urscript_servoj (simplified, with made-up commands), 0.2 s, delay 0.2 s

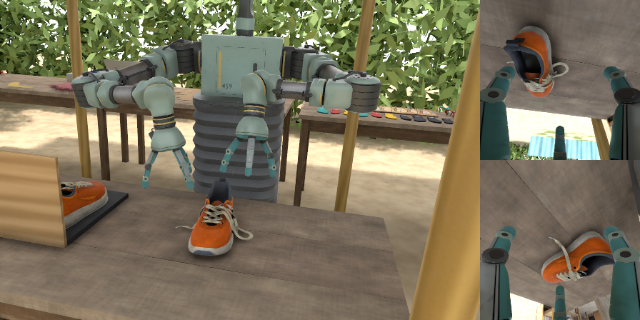R joints 71 39 -78 113 111 -104 -2, 452 -128 127, 2 18 -98, -28 95 16, 142, tips 0 -82 147, 71 41 147, -71 41 147. L joints 83 28 -91 129 101 -114 83, 433 77 162, 33 -2 -94, -54 81 -20, 142, tips 0 82 146, 71 -41 146, -71 -41 147. Torso joints 396. Base. Camera 1448 172 535, -94 -11 -32, -13 99 5
right: servoj([1.2399, 0.6771, -1.3530, 1.9665, 1.9413, -1.8132, -0.0338])
right: rq_move(0)
right: set_thumb([0.000, -0.082, 0.147])
right: set_index([0.071, 0.041, 0.147])
right: set_middle([-0.071, 0.041, 0.147])
left: servoj([1.4431, 0.4816, -1.5901, 2.2460, 1.7556, -1.9935, 1.4567])
left: rq_move(0)
left: set_thumb([0.000, 0.082, 0.146])
left: set_index([0.071, -0.041, 0.146])
left: set_middle([-0.071, -0.041, 0.147])
set_torso([0.396])
set_base([0.000, 0.000, 0.0000])

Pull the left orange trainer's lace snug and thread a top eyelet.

right: servoj([1.2474, 0.4478, -1.2858, 1.5272, 1.9594, -1.7788, -0.2321])
right: set_thumb([0.000, -0.083, 0.147])
left: servoj([1.5468, 0.1815, -1.7327, 2.0116, 2.0909, -2.0266, 1.5265])
left: rq_move(1)
set_base([0.000, 0.000, -0.0002])
